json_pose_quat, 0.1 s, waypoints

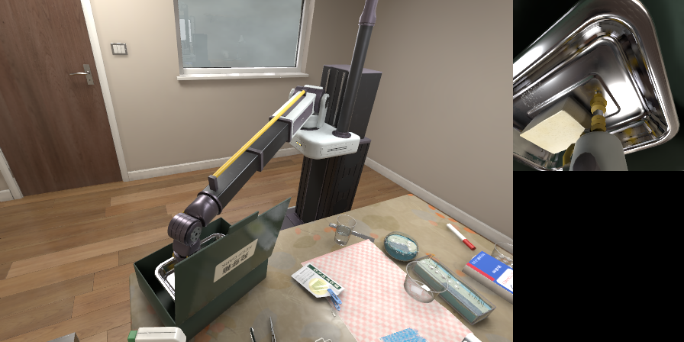R 763 533 770, 0 -1 -100, 100 4 0, 0. Camera 827 1052 1420, -38 -78 -49, -91 41 5
{"arm": {"position": [0.763, 0.533, 0.770], "rotation": [0.003, 0.692, 0.722, -0.001], "gripper": 0.000}}

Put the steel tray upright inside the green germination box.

{"arm": {"position": [0.764, 0.530, 0.747], "rotation": [0.002, 0.681, 0.732, -0.003]}}
